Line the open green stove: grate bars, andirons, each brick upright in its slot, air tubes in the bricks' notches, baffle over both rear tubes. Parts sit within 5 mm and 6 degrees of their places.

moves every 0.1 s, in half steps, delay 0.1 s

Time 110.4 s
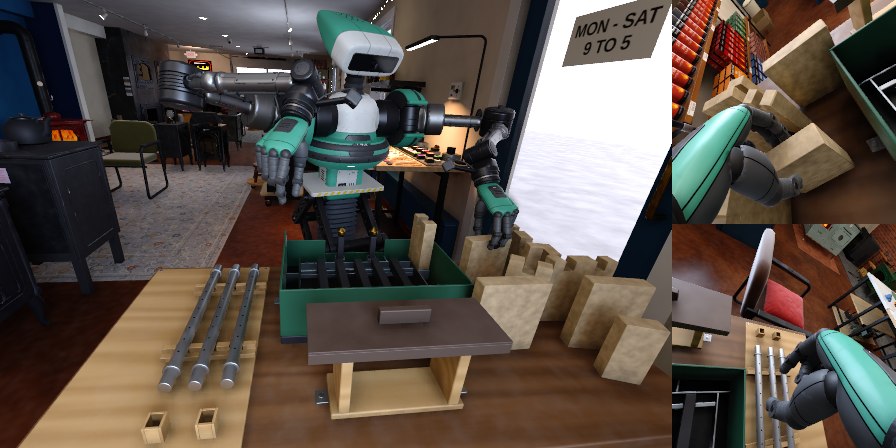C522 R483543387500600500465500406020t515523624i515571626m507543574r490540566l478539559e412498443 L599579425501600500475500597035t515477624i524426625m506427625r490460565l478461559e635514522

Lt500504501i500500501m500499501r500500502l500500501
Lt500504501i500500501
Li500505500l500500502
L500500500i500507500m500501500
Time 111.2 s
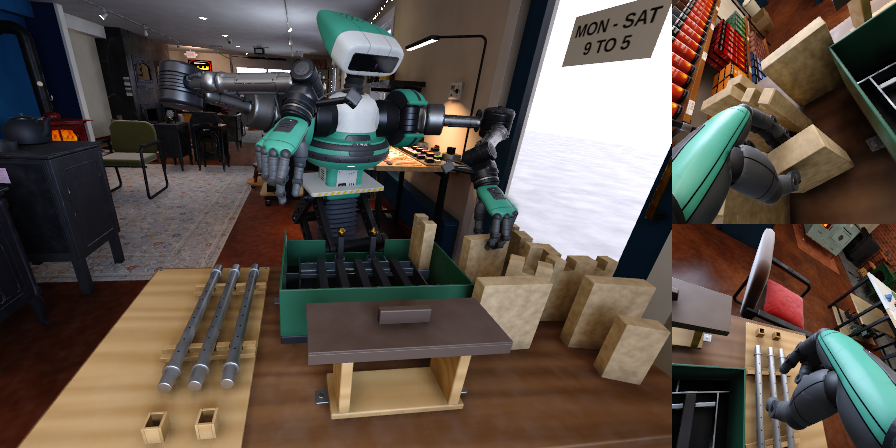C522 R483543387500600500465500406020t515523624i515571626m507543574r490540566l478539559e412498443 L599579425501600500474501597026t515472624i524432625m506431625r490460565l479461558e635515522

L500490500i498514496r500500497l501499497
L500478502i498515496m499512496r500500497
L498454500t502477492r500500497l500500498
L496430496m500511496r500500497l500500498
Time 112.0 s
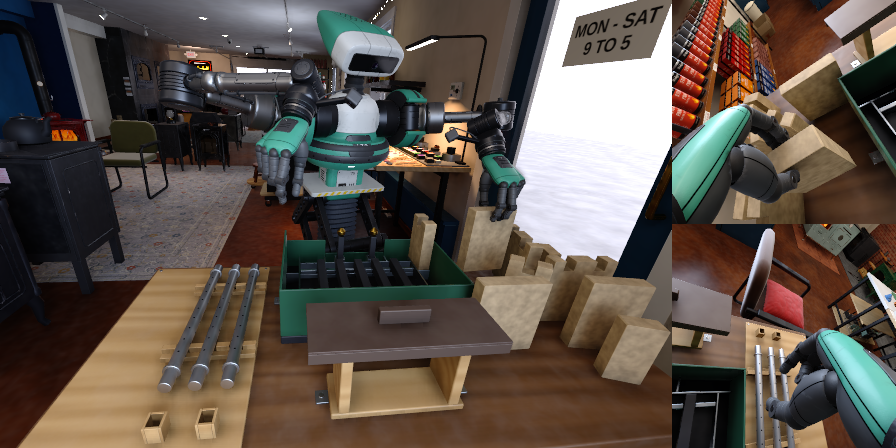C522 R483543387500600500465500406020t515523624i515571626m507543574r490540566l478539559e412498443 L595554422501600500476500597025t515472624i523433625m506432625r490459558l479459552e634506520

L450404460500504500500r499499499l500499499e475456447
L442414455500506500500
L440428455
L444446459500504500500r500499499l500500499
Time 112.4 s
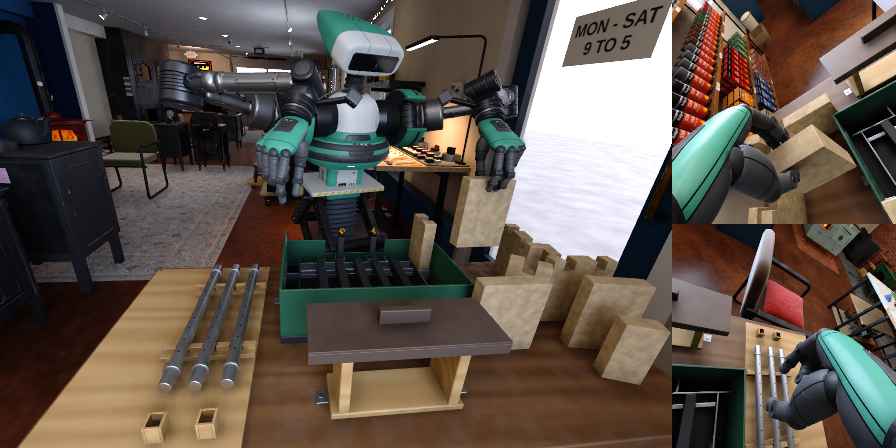C522 R483543387500600500465500406020t515523624i515571626m507543574r490540566l478539559e412498443 L583536413501600500479500598025t515472624i523433625m506432625r490459557l478458552e627497507

L456462466498504500500
L469472476498504500500
L469478478
L460476470500504500500e468484464
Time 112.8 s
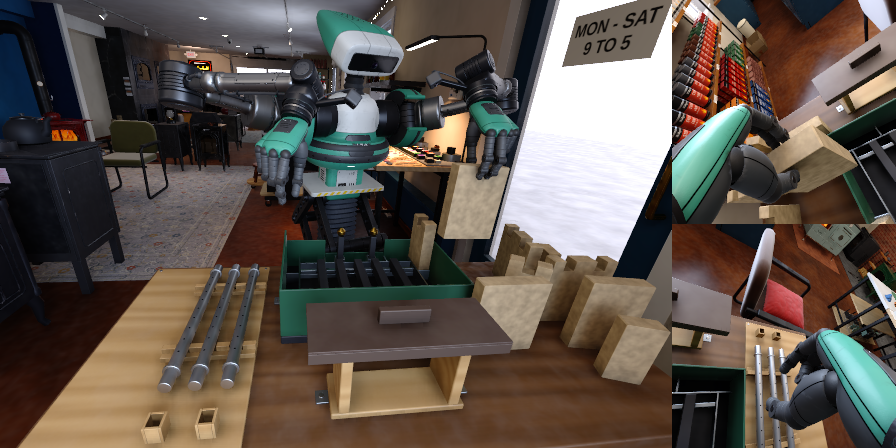C522 R483543387500600500465500406020t515523624i515571626m507543574r490540566l478539559e412498443 L574530406501600500482500598025t515472624i523433625m506432625r490458556l478458551e621495499

L444480457500506500500e456480454
L427488444498506500500
L427518444498506500500
L437552451498506500500
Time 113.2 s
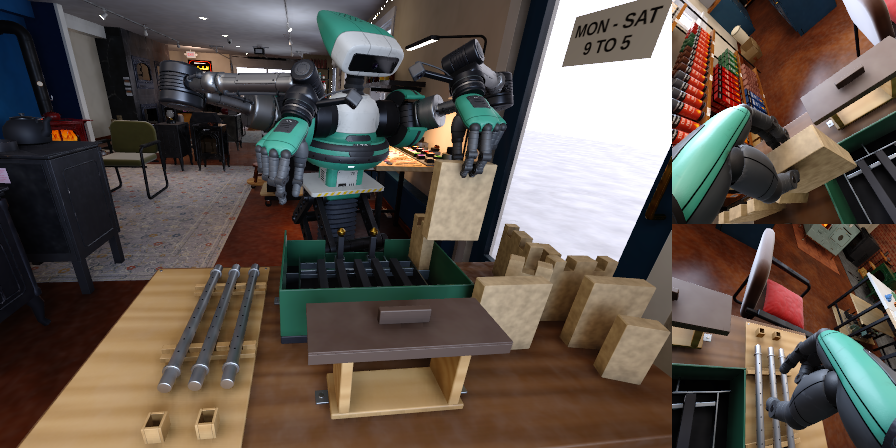C522 R482543387500600500465500406020t515523624i515571626m507543574r490540566l478539559e412498443 L560530395500600500487500599025t515472624i523433625m506432625r490458556l478458551e610493487

L458584468
L479598485e489538479
L494594496e499532490
L498578500e506530498
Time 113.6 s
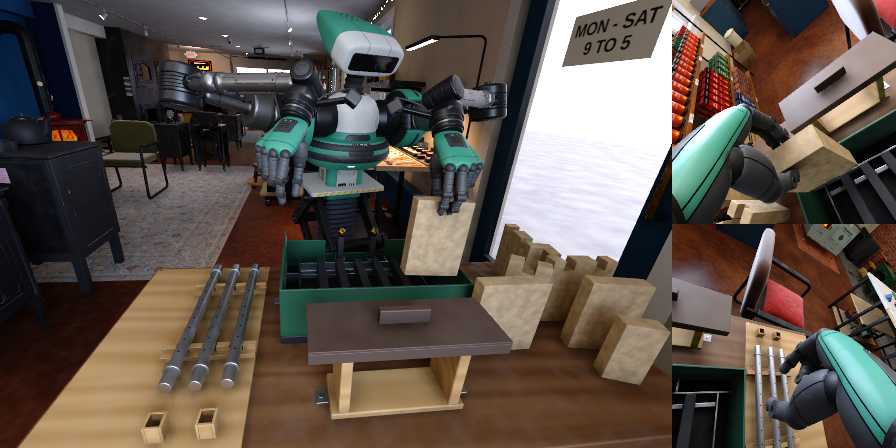C522 R483543387500600500465500406020t515523624i515571626m507543574r490540566l478539559e412498443 L554550390500600500488500599025t515472624i523433625m506432625r490458556l478458551e606501481

L500554502e504522498
R500498502 L500528502
L500510502
hold
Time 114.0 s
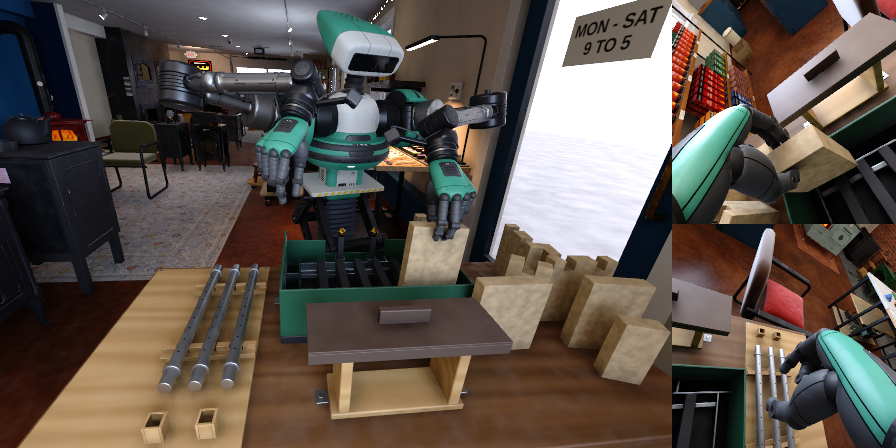C522 R483543387500600500465500406020t515523624i515571626m507543574r490540566l478539559e412498443 L554559390500600500488500599025t515472624i523433625m506432625r490458556l478458551e607504481

hold
L504498498
L507502490502500498500
L513508483504500496500
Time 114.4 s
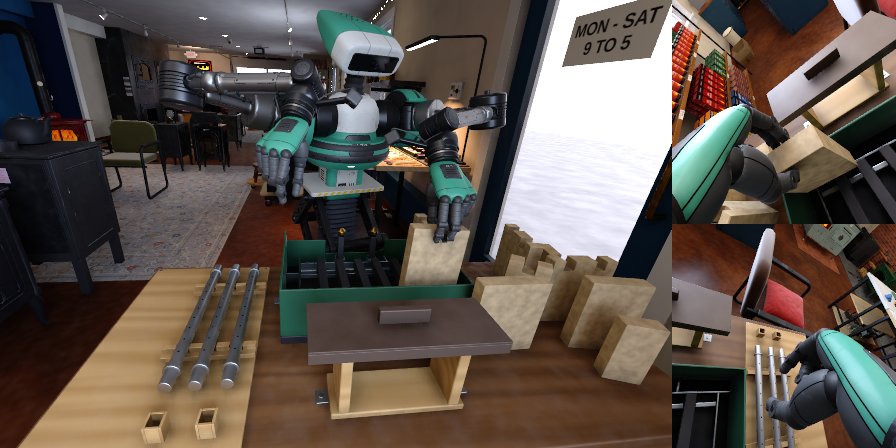C522 R483543387500600500465500406020t515523624i515571626m507543574r490540566l478539559e412498443 L555560389501600500488500599025t515472624i523433625m506432625r490458556l478458551e606505480

L519514477
L517516479502500498500
L513516485502500498500
L506518494
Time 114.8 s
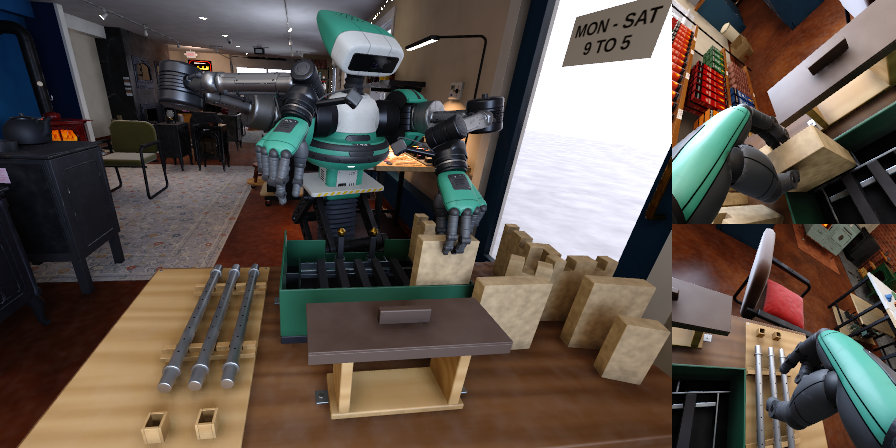C522 R483543387500600500465500406020t515523624i515571626m507543574r490540566l478539559e412498443 L559564385503600503488498599025t515472624i523433625m506432625r490458556l478458551e604507478

L502516498
L500514500
L500510502
hold
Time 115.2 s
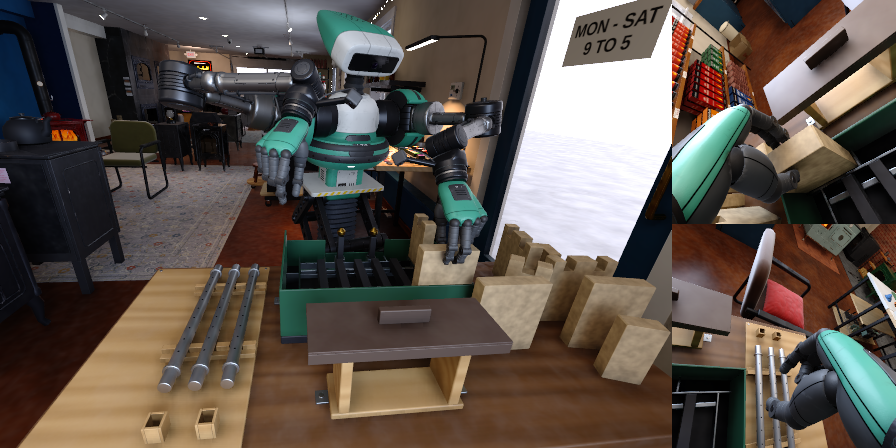C522 R483543387500600500465500406020t515523624i515571626m507543574r490540566l478539559e412498443 L559569384503600503488498599025t515472624i523433625m506432625r490458556l478458551e604510478

L500496502
hold
hold
L498506502
L498518502
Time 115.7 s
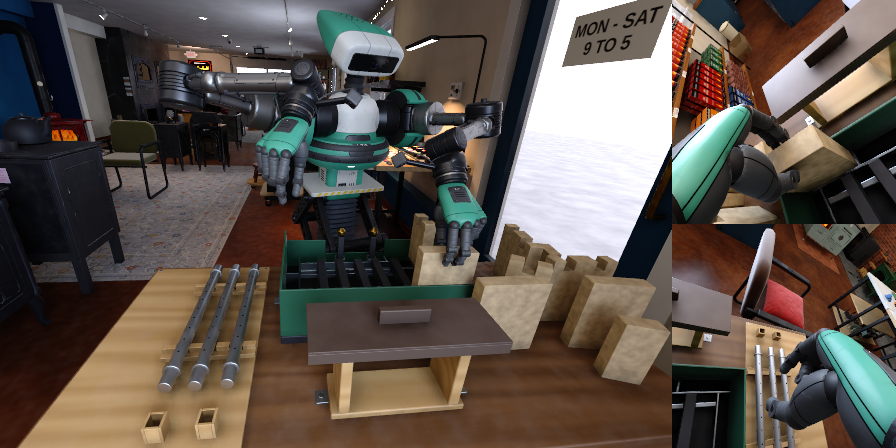C522 R483543387500600500465500406020t515523624i515571626m507543574r490540566l478539559e412498443 L559570384503600503488498599025t515472624i523433625m506432625r490458556l478458551e604510478

L498524502
L500522502t502481494i499510497m500508497r500499500e498504498
L500514502t501494498i500504499m500503499
L500502502t500501500i500499500m500499500r500501500
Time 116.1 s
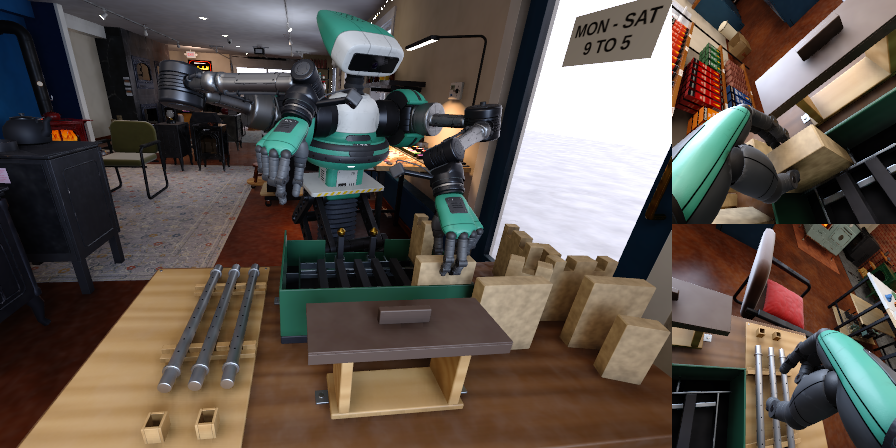C522 R483543387500600500465500406020t515523624i515571626m507543574r490540566l478539559e412498443 L558574384503600502488498599025t515473624i523432625m506432625r490457556l478458551e603511478

Lt500501500i500499500m500499500r500501500
Lt500501500i500498500m500498500
Lt500502500i500498500m500498500
Lt500506500i500496500m500495500r500500501l500501501
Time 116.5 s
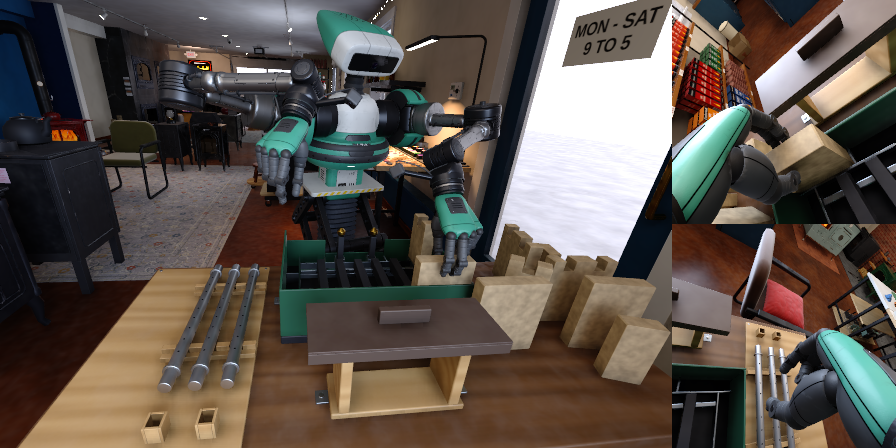C522 R483543387500600500465500406020t515523624i515571626m507543574r490540566l478539559e412498443 L558574384503600502488498599030t515475624i523430626m506429625r490458556l478458551e603512478

Lt500505500r500502503
Lm500498500r500501506l500501504
Lm500501500l501501503
L500496500r500500503l501501506
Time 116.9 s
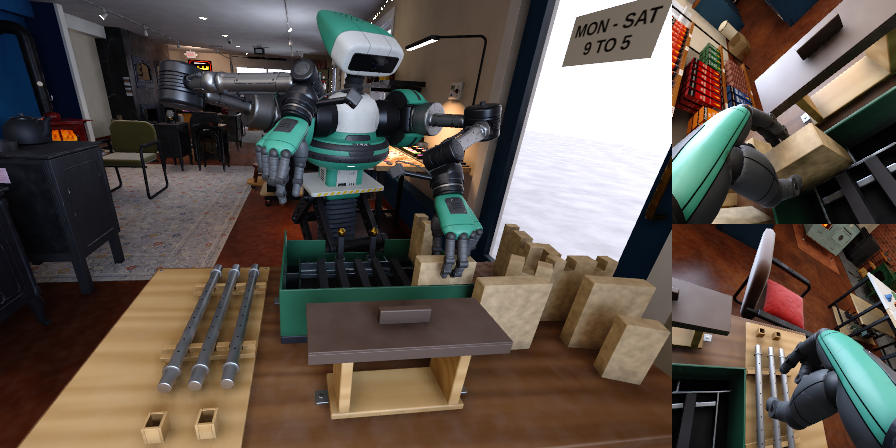C522 R483543387500600500465500406020t515523624i515571626m507543574r490540566l478539559e412498443 L558574385503600502488498599038t515479624i523427626m506426625r490459561l478460554e603512478

L500484500r500500502
L502468500t500502501i500499500m500498501r500500502l501500504
L506446504500498500500r500500502l500500502
L518432509500494498500t500501500m500499500r500500502
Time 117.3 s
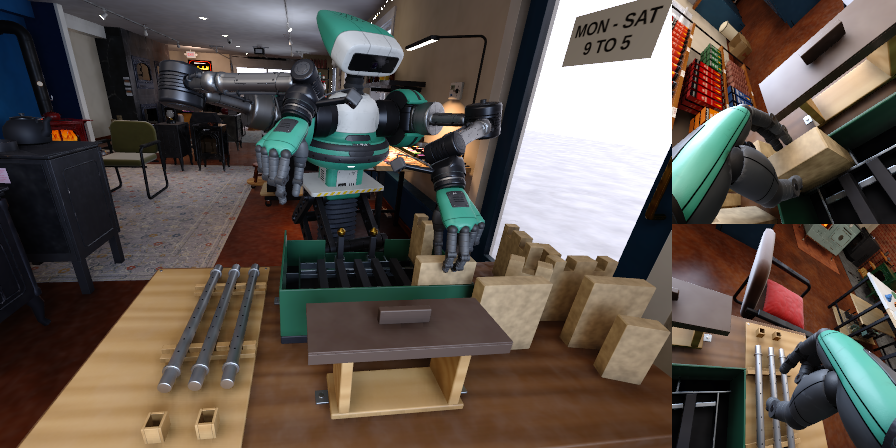C522 R483543387500600500465500406020t515523624i515571626m507543574r490540566l478539559e412498443 L559568385503600502487498599041t515481625i523426626m506425626r490460564l479461559e604509478

L543452522502482498500r500500502e521468519
L566484535504470498500
L578502540504464496500
L580504540504464496500
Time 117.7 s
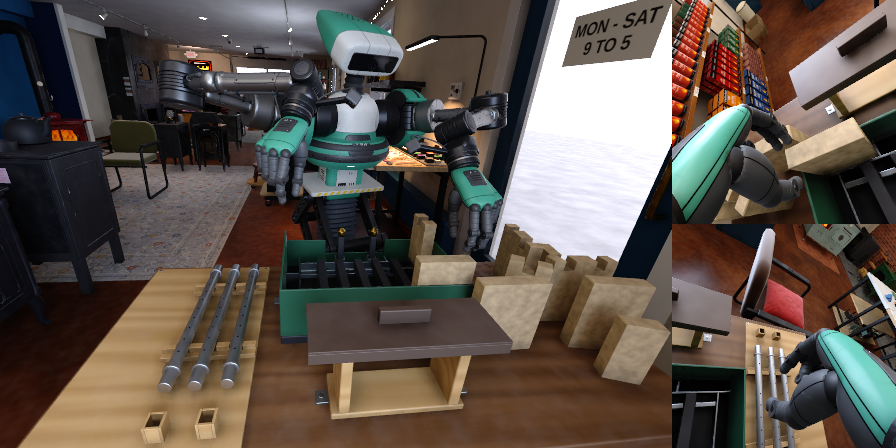C522 R483543387500600500465500406020t515523624i515571626m507543574r490540566l478539559e412498443 L572562391505600505468497595041t515481624i523426626m506426625r490460566l478461560e611504484

L578504542504464496500e529488529
L578506542504462494500
L580504540504462494500
L580504540504464496500
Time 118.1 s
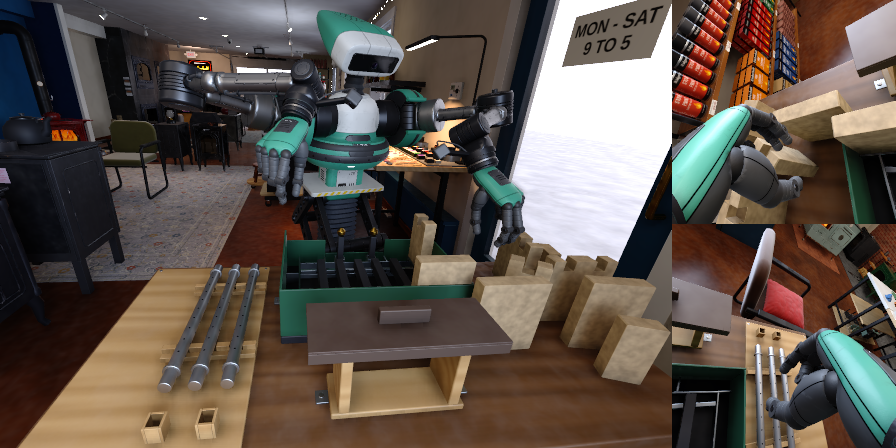C522 R483543387500600500465500406020t515523624i515571626m507543574r490540566l478539559e412498443 L587563399506600508446497584041t515481624i523426626m506426625r490460566l478461560e616503489

L578504542504464496500
L580506542506464496500e519496525
L580506540506464496500e517496523
L578504540504464494500e517500523
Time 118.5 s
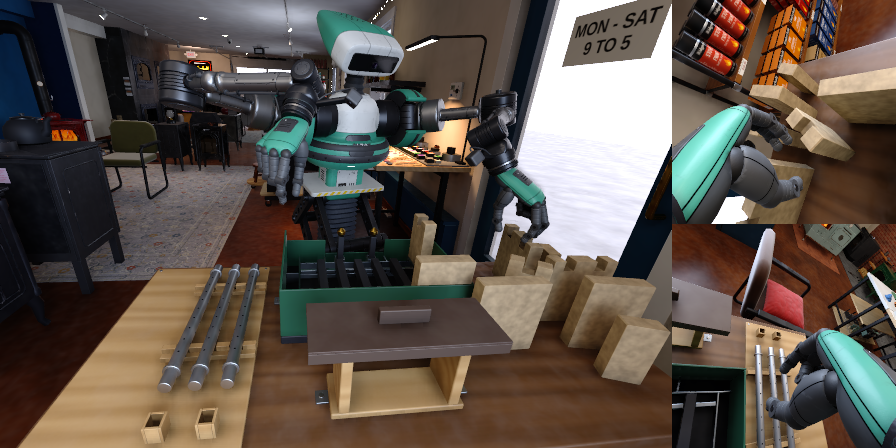C522 R483542387500600500465500406020t515523624i515571626m507543574r490540566l478539559e412498443 L605564408506599513425496566041t515481624i523426626m506426625r490460566l478461560e621503495

L578506542504464494500e515500521
L580504542504464496500
L580504540504464496500
L580506542506464494500
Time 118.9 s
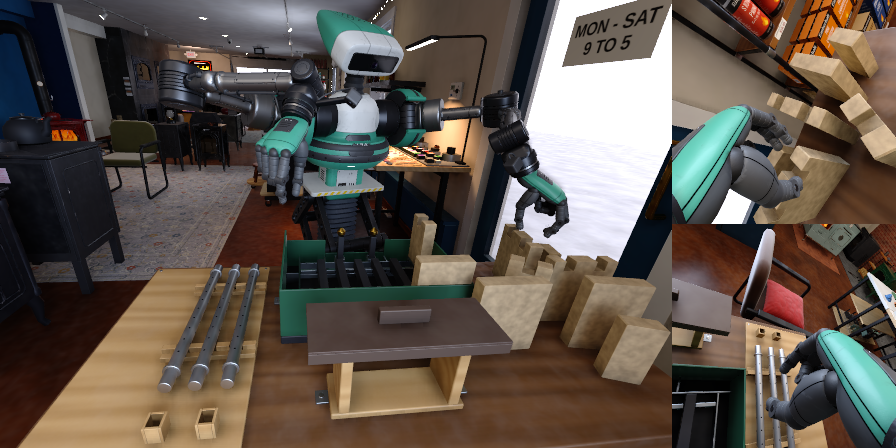C522 R483543387500600500465500406020t515523624i515571626m507543574r490540566l478539559e412498443 L625566419505598517408498539041t515481624i523426626m506426625r490460566l478461560e626504502

L580506540506464494500
L574512538504466496500e509504514
L558532529502474496500e504506506
L537548518502482498500e502520500
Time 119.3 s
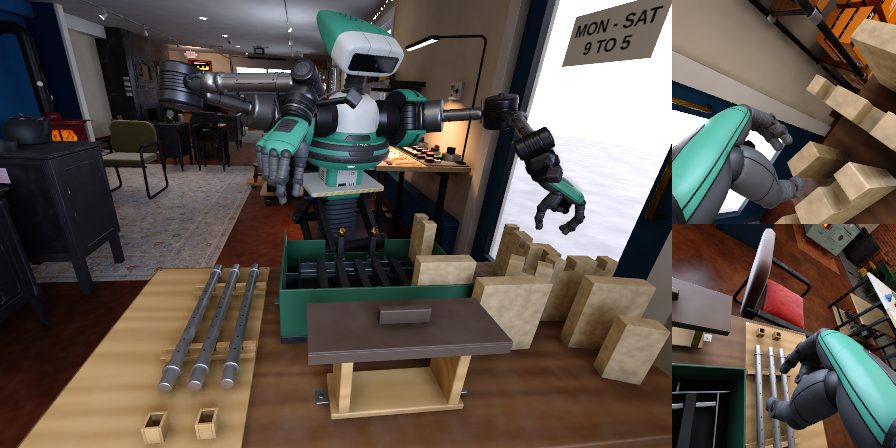C522 R483543387500600500465500406020t515523624i515571626m507543574r490540566l478539559e412498443 L641570427504598521401500516041t515481624i523426626m506425625r490460566l478461560e628505505

L516544509e500520494
L504532504502498498500
L500514500500500498500
L500504500
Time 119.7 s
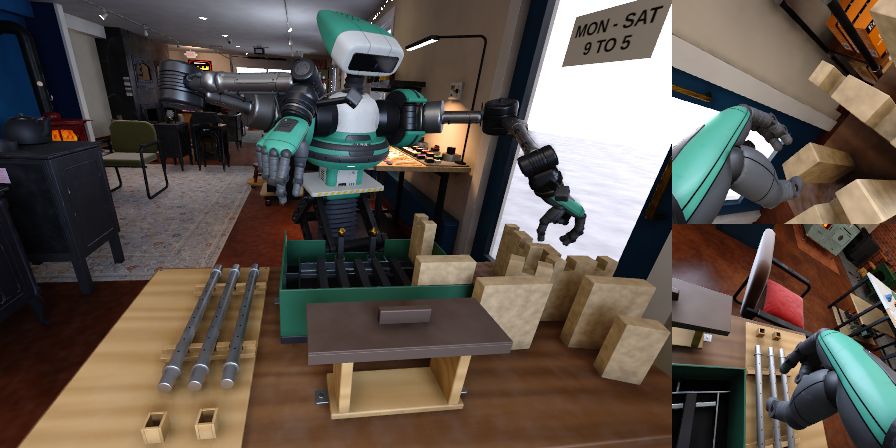C522 R483543387500600500465500406020t515523624i515571626m507543574r490540566l478539559e412498443 L643577428503598522401501512041t515481624i523426626m506425625r490460566l478461560e628509504

hold
hold
L498514498502500500500
L498530494502500502500
L498542496
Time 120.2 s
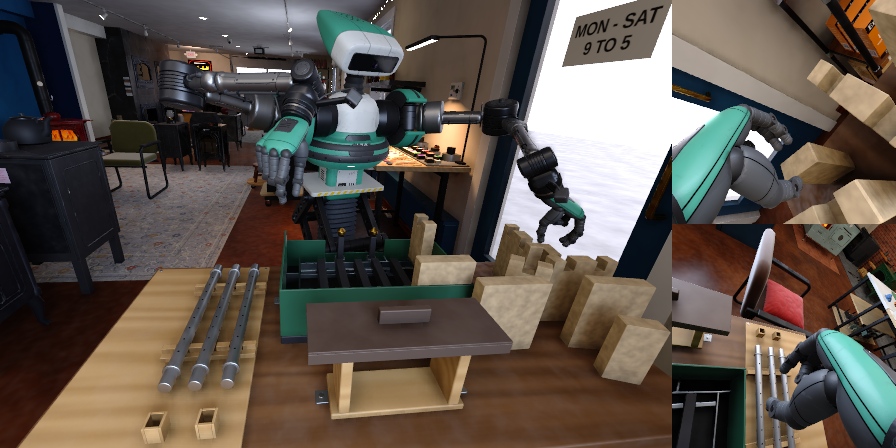C522 R483543387500600500465500406020t515523624i515571626m507543574r490540566l478539559e412498443 L643579427503597522401501512041t515481624i523426626m506425625r490460566l478461560e627510502

L498544498t500498500i500502500m500502500
L500538500t501495500i500503500
L500528500t501490499i500506499m500505499r500500497l501500498
L500516502t500500501i501500500m500501500r500501500l501500500
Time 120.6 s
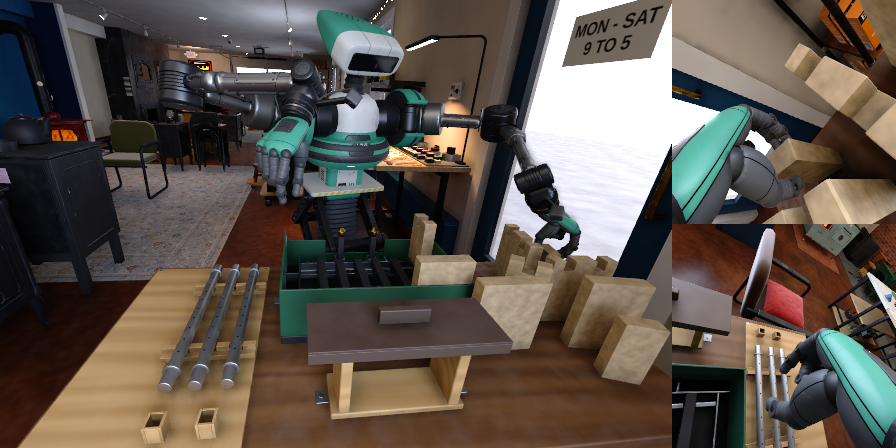C522 R483543387500600500465500406020t515523624i515571626m507543574r490540566l478539559e412498443 L642587427502597523401500512037t515479624i523427626m506427625r490460566l478461560e626513501

Lt499503500i500499500m500499500r500500501
Li500498500
Lt500497500i500503500m500503500
Lt500492500i500509500m500509500
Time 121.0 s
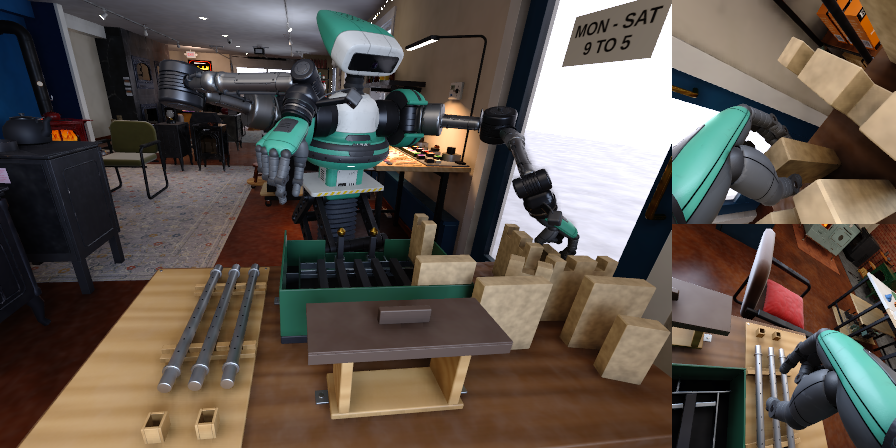C522 R483543387500600500465500406020t515523624i515571626m507543574r490540566l478539559e412498443 L642589427503597523401500512036t515478624i524427625m506427625r490460566l479461559e626515501

Lt500499500i500501500m500499500
Lt501495498i499500499m500500499r500500499l500500499
Lt501487496i499503498m500503498r500500497l500500497
Lt502483495i499507498m500507497
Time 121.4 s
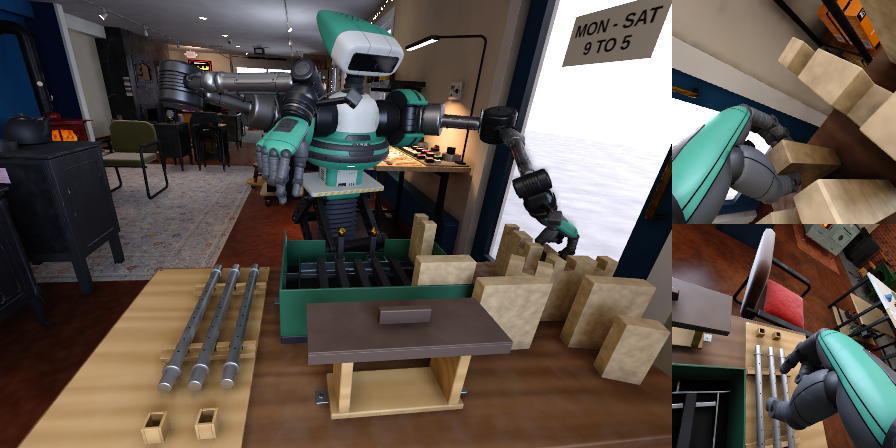C522 R483543387500600500465500406020t515523624i515571626m507543574r490540566l478539559e412498443 L642589427503597523401500512028t515473624i523430625m506430625r490460566l479461559e626514501

L500498500t501486496i499508498r500500497l501500497
L500488500t501485496i499510498m499509497r500500497
L500476500r500500497l500500498
L500454500r500500497l500500498e502474504
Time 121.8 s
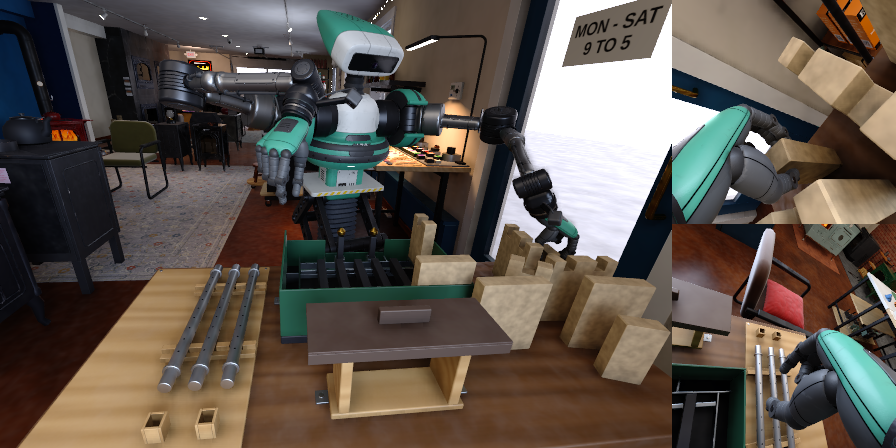C522 R483543387500600500465500406020t515523624i515571626m507543574r490540566l478539559e412498443 L643588427502597523401500512025t515471623i523431625m506431624r490460561l479461555e627514501

L498432500m500508498r500500497l500500498
L498410500
L498396500t501484495r500499498l500499498
L496390500502502500500
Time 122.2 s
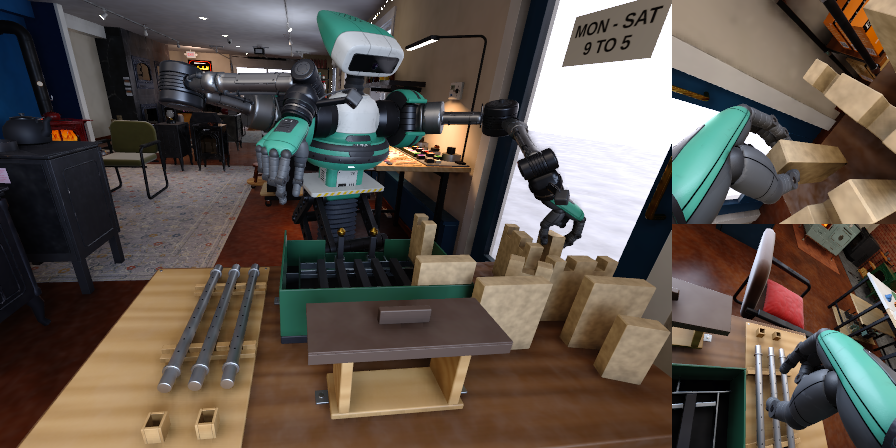C522 R483543387500600500465500406020t515523624i515571626m507543574r490540566l478539559e412498443 L642572427503597522401500512025t515472623i523432625m506432625r490460558l479460553e627506504

L490392501502504500500e497456510
L470400504500512500500r499499499l500499499e499454512
L448412507500520500500e499462516
L426438510500528500500e501472518
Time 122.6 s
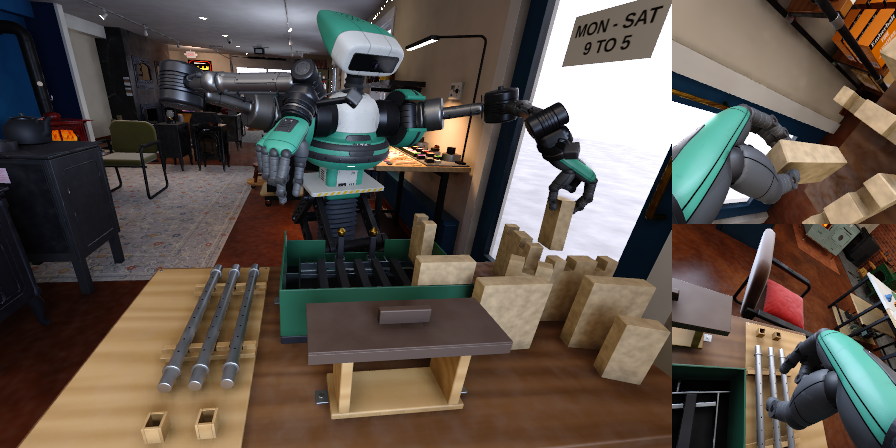C522 R483543387500600500465500406020t515523624i515571626m507543574r490540566l478539559e412498443 L638550427504597522402500519025t515472623i523432625m506432625r490459557l478459551e627497507

L410460511500532500500r500499499e501480514
L404474511500536500500e501484512
L402480511500536502500e498486506
L402480511500536502500e496488500
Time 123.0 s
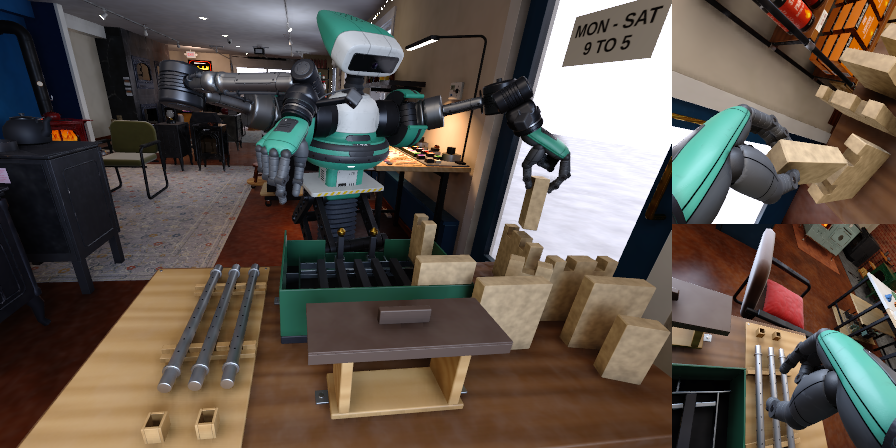C522 R483543387500600500465500406020t515523624i515571626m507543574r490540566l478539559e412498443 L619542430510597520410501543025t515472623i523432625m506432625r490458556l478459551e627493510

L404480511500536502500e494488496
L404480511500538502500e490484493
L404480511500538500500e487486487
L404480511500536500500e485486483
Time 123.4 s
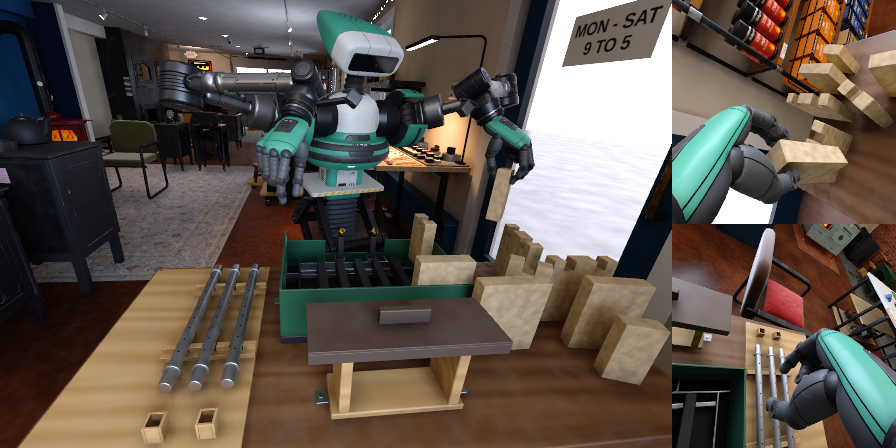C522 R483543387500600500465500406020t515523624i515571626m507543574r490540566l478539559e412498443 L601538432514598517423500563025t515472623i523432625m506432625r490458556l478459551e626491509

L404482511500536502500e481484479
L404480511502536502500e479480479
L404478511500536500500e477482475
L405480513500536500500e475484473
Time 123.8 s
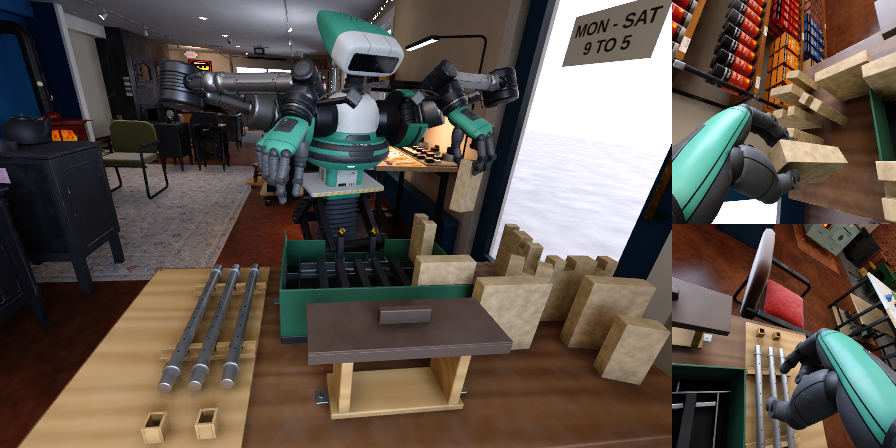C522 R483543387500600500465500406020t515523624i515571626m507543574r490540566l478539559e412498443 L577534434519597512446500584025t515472623i523432625m506432625r490458556l478459551e621487503

L404482511500536500500e473480473
L404482511500536500500
L406488511500536500500
L416518510502532500500
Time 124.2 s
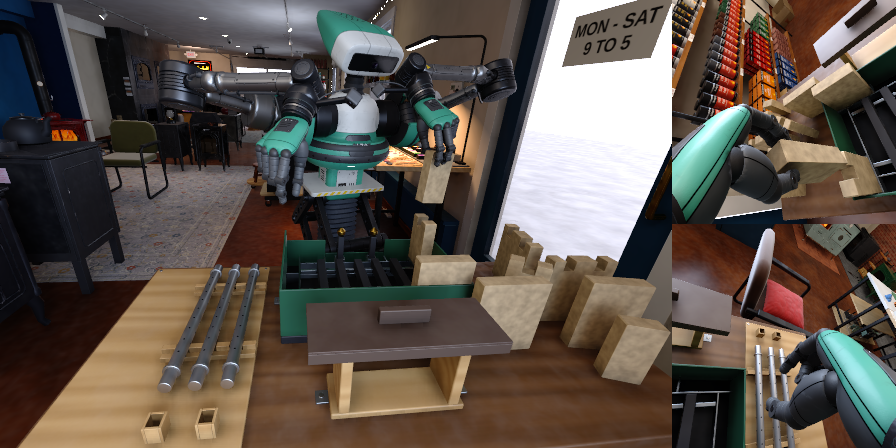C522 R483542387500600500465500406020t515523624i515571626m507543574r490540566l478539559e412498443 L559531436522597507468501595025t515472623i523432625m506432625r490458556l478459551e616483499

L428550510502528502500
L454580506500518502500e487524471
L480596503e495528476
L496602502500502500500e497538476
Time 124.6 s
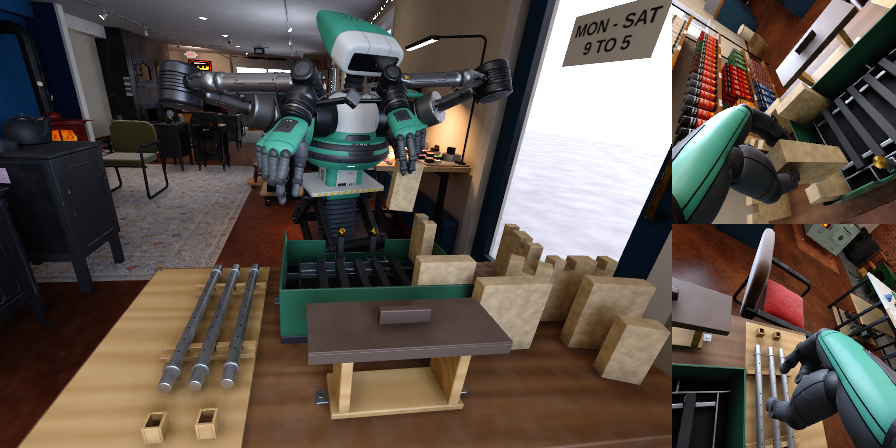C522 R483543387500600500465500406020t515523624i515571626m507543574r490540566l478539559e412498443 L543544438523597503488500599025t515472623i523432625m506432625r490458556l478459551e610488490

L500598502e497538478
L500586502
L500564500
L500542500t500484496r500499500
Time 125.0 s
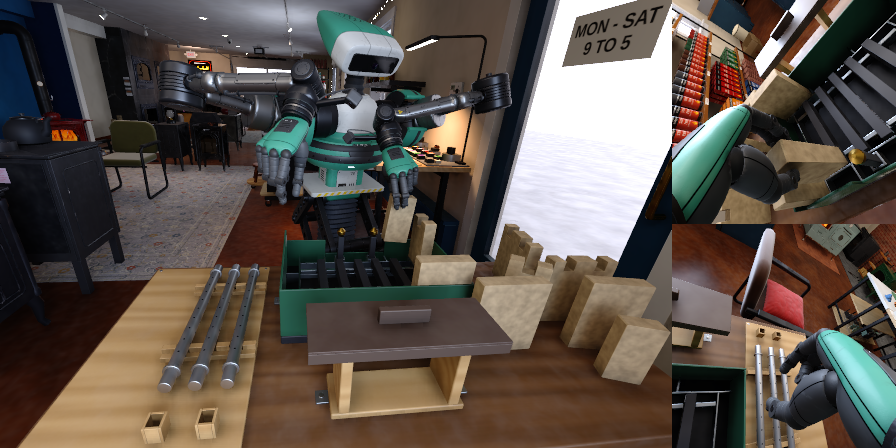C522 R483543387500600500465500406020t515523624i515571626m507543574r490540566l478539559e412498443 L543564438523597503488499599025t515472623i523432625m506432625r490458556l478459551e609496485

L500524502
hold
hold
hold
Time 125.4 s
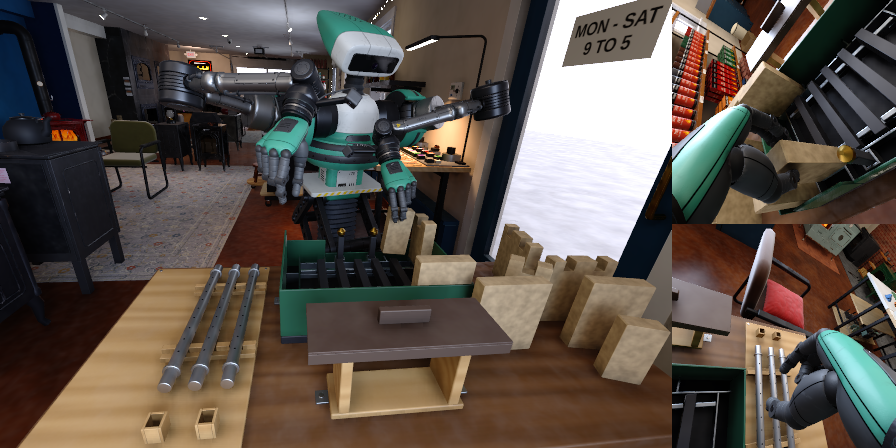C522 R483543387500600500465500406020t515523624i515571626m507543574r490540566l478539559e412498443 L543569438523597503488500599025t515472624i523432625m506432625r490457556l478459551e609497484

L502502504
L504506508500500496500
L507512514502500492500
L509518520503500490500
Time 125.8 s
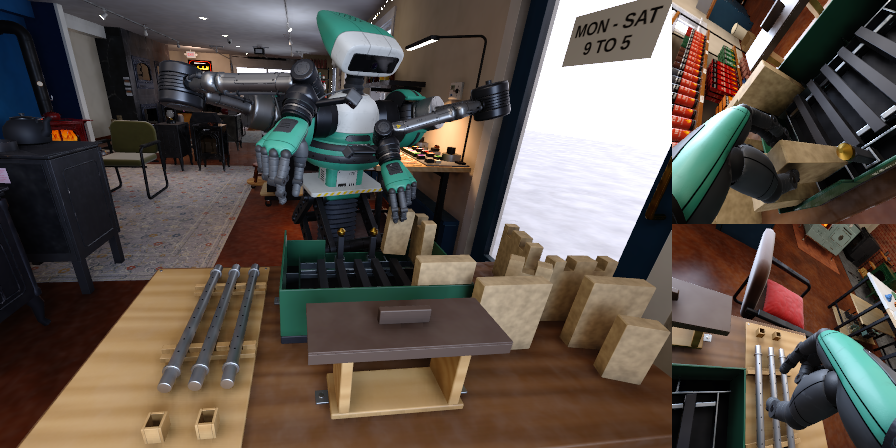C522 R483543387500600500465500406020t515523624i515571626m507543574r490540566l478539559e412498443 L544570439525597503488500599025t515472624i523432625m506432625r490457556l478459551e609498484

L509522520503500490500
L507520514502500492500
L502520508e490502493
L500520504
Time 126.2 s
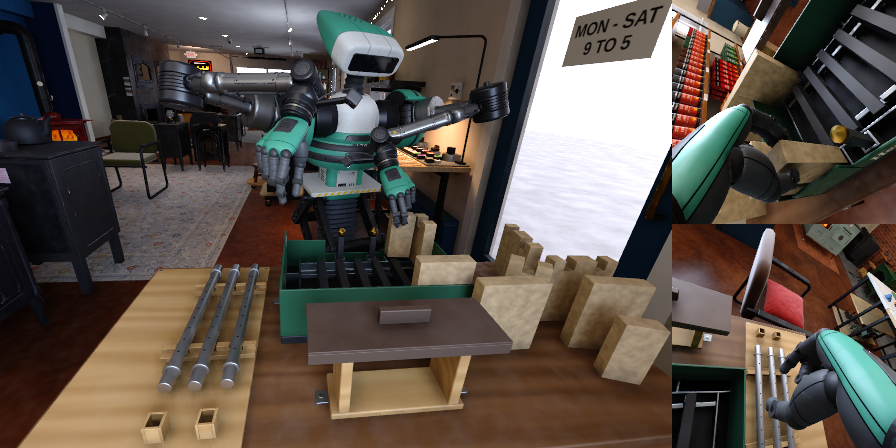C522 R483543387500600500465500406020t515523624i515571626m507543574r490540566l478539559e412498443 L546575443531595505488499599025t515472624i523432625m506432625r490457556l478459551e607499482

L500518500
L500514500
L498512502
hold
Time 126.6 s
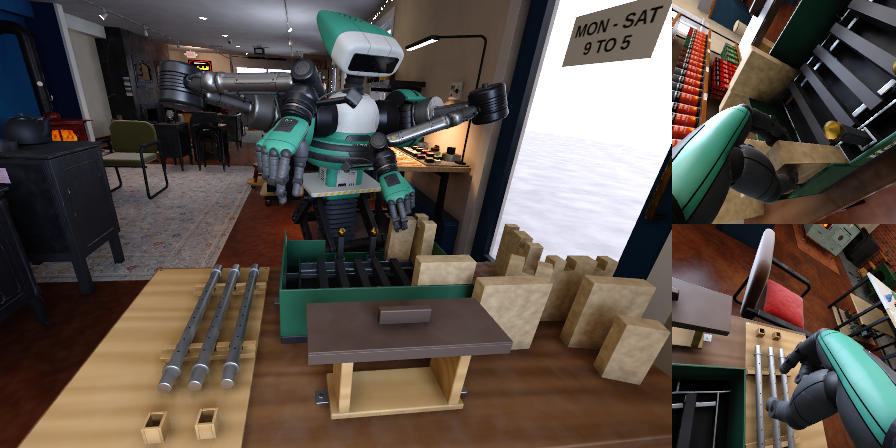C522 R483542387500600499465500406020t515523624i515571626m507543574r490540566l478539559e412498443 L546578443531595504488499599025t513472624i523432625m506432625r490457556l478459551e607500482

L498508502502500500500t504484495
hold
L498506502
L498498500
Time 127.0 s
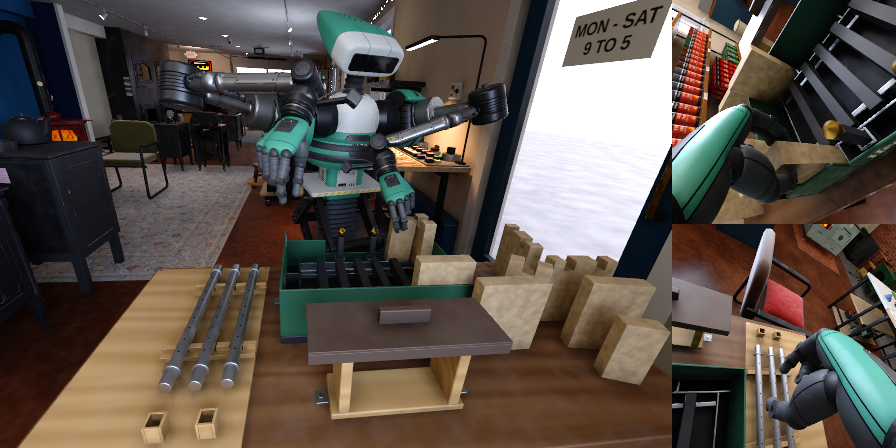C522 R483543387500600500465500406020t515523624i515571626m507543574r490540566l478539559e412498443 L546578443531595504488499599025t512472623i523432625m506432625r490457556l478459551e607500482

L498488498500500500500t505484496
L498482496498498496500
L496478496500498492500
L496484496500498492500
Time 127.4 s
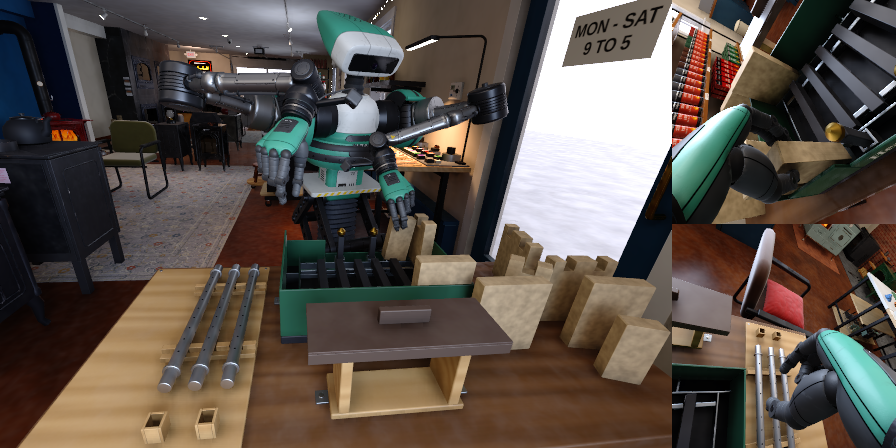C522 R483543387500600500465500406020t515523624i515571626m507543574r490540566l478539559e412498443 L545576442533594504487500599025t515472624i523432625m506432625r490457556l478459551e605499481

L498490498500500494500
L500494500500500496500
L500496500
hold
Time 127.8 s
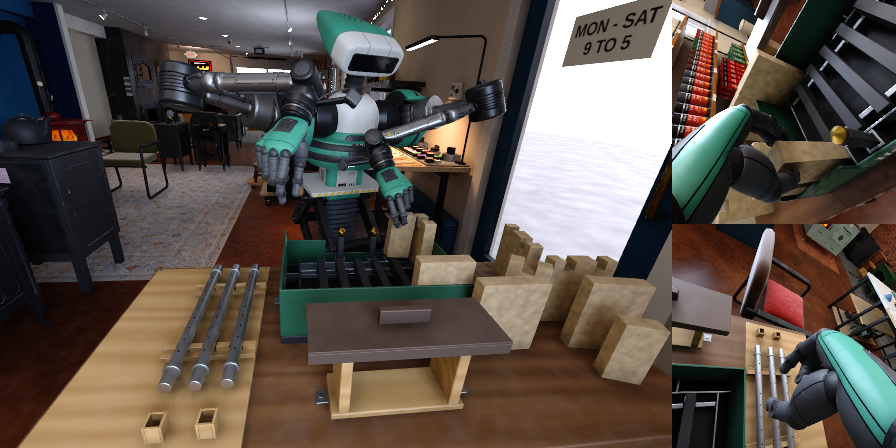C522 R483543387500600500465500406020t515523624i515571626m507543574r490540566l478539559e412498443 L545574442537593505487500599025t516472624i523432625m506432625r490457556l478459551e604498480

hold
L498498502502502498500
L498498504504506496500
L500500504504508494500
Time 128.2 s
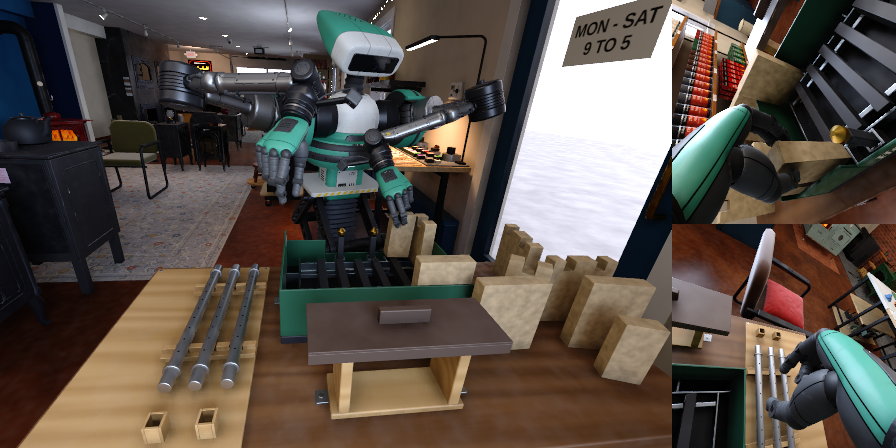C522 R483543387500600500465500406020t515523624i515571626m507543574r490540566l478539559e412498443 L545574442538593505488499599025t516472624i523432625m506432625r490457556l478459551e603498480

L500500506504508492500
L500500504504506494500
L500500504502504496500
hold
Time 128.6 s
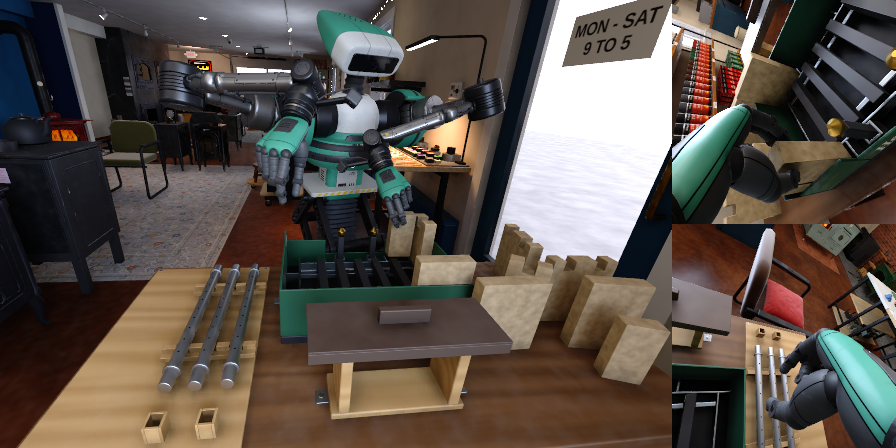C522 R483543387500600500465500406020t515523624i515571626m507543574r490540566l478539559e412498443 L545574443542590505493497600025t516472624i523432625m506432625r490457556l478459551e602497479

hold
hold
L498504500502500498500
L498510500504502496500
L500514500t501483495
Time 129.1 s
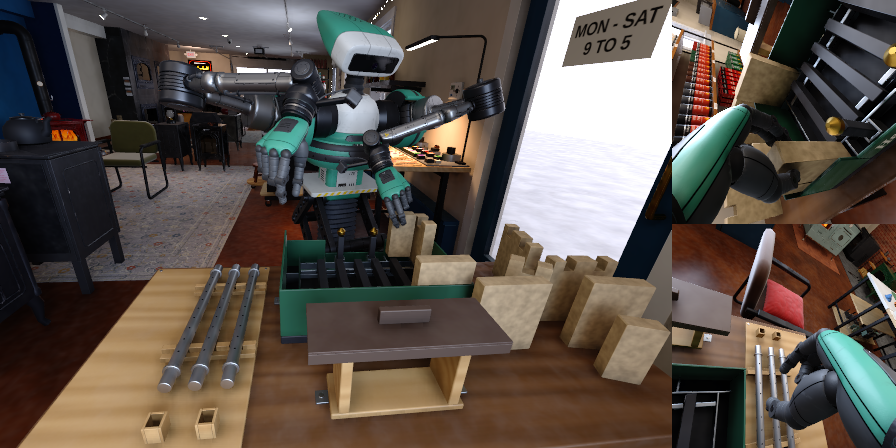C522 R483543387500600500465500406020t515523624i515571626m507543574r490540566l478539559e412498443 L545575443544590506494497600025t516472624i523432625m506432625r490457556l478459551e601498479

L500516500e496502496
L500516502e496504496
L500512500e494502496
L498506500e500502498
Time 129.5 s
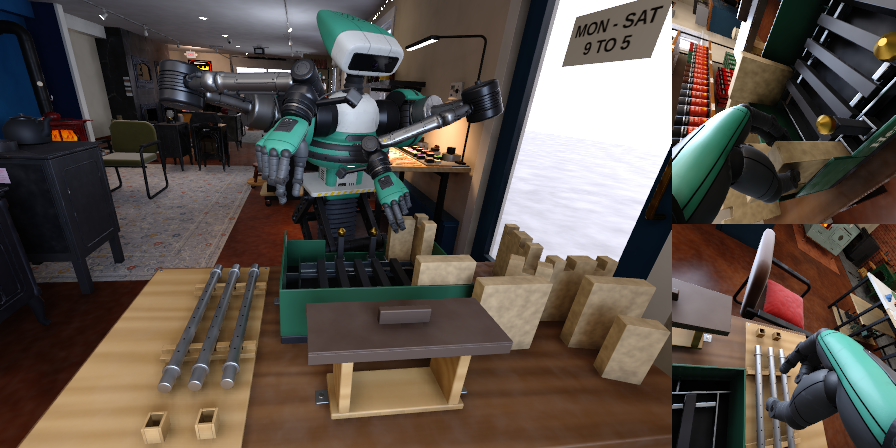C522 R483542387500600500465500406020t515523624i515571626m507543574r490540566l478539559e412498443 L545578443544589506494496600025t516472624i523432625m506432625r490457556l478459551e601498478

hold
hold
hold
L500510502
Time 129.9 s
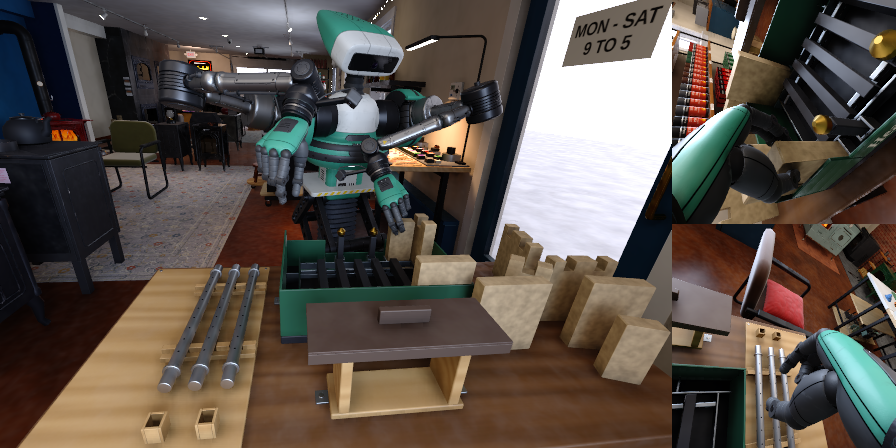C522 R483543387500600500465500406020t515523624i515571626m507543574r490540566l478539559e412498443 L545579443544589506495496600025t516472624i523432625m506432625r490457556l478459551e600499478

L500520500
L500524500
L500522500t500487497i499506499m500506498
L500514500t500496499i500502499m500502499
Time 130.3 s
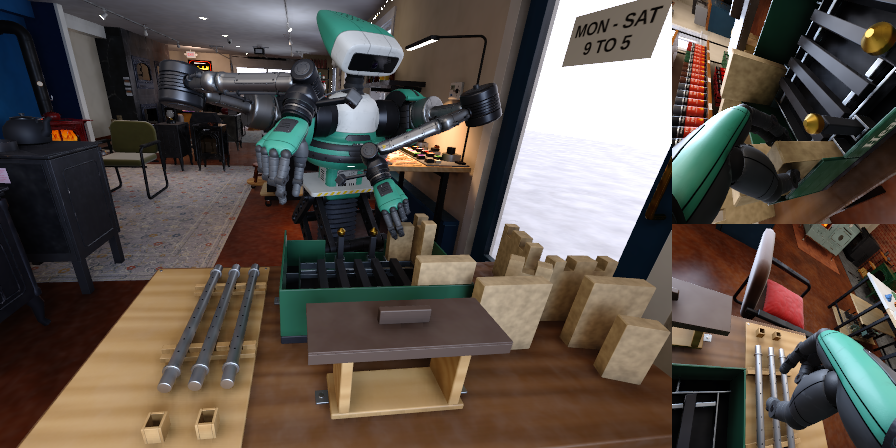C522 R483543387500600500465500406020t515523624i515571626m507543574r490540566l478539559e412498443 L545584443544589506494496600025t516472624i523432625m506432625r490457556l478459551e599502477

Lt500501500i500499500m500499500
hold
Lt501501500i500498500m500498500
Lt500502500i500497500m500497500
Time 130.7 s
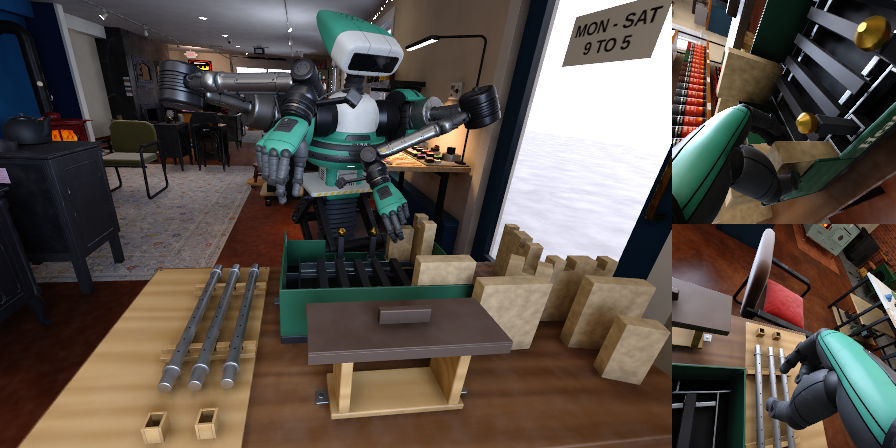C522 R483543387500600500465500406020t515523624i515571626m507543574r490540566l478539559e412498443 L545585443544589506494496600029t515474624i523430625m506431625r490457556l478459551e599502476

Lt500503500i500497500m500497500
Li500499500
L500496500t500503500r500502502l500501502
L500482500t500503500m500499500r500501504l500502505
